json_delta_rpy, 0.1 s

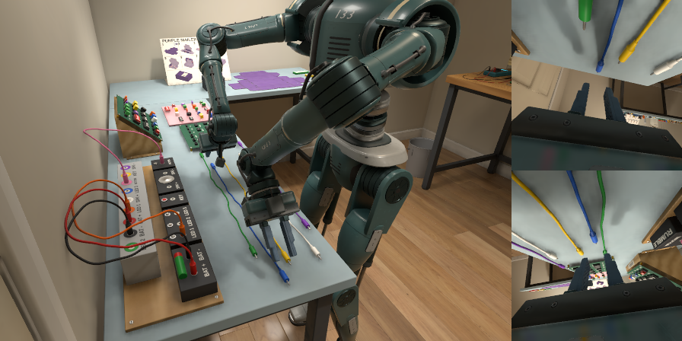R 388 -220 882, 2 -70 -71, 100 3 0, 28. L 372 305 883, -3 71 -70, -100 -3 1, 28. Base. Camera 609 776 1365, -31 -82 -48, -94 35 0

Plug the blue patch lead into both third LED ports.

{"right": {"position": {"x": -1.2, "y": -0.5, "z": -6.0}, "grip": 0.20}, "left": {"position": {"x": 1.0, "y": -0.4, "z": -6.0}, "grip": 0.20}}
